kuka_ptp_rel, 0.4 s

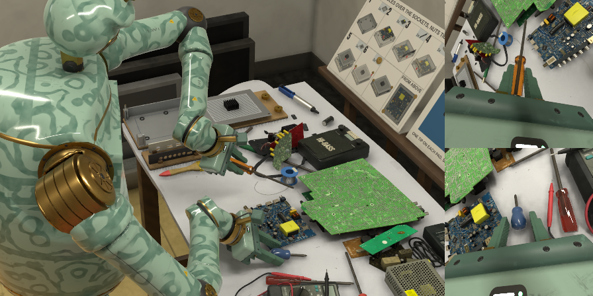R joints 42 9 -84 92 13 -95 -56, 471 26 23, 78 3 -63, -8 -99 -14, 40. L joints 96 39 -125 133 69 -115 -73, 422 229 131, 58 31 -75, -42 -67 -61, 20. Torso joints 318. Base. Camera 159 -1186 1159, 13 82 -56, 99 -15 0

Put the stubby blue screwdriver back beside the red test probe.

R: PTP_REL {A1 3.77, A2 7.39, A3 2.60, A4 13.85, A5 7.49, A6 -2.16, A7 -8.96}
L: PTP_REL {A1 -4.33, A2 -3.65, A3 0.17, A4 -1.44, A5 4.54, A6 -11.40, A7 23.13}
L: GRIP(0.3)
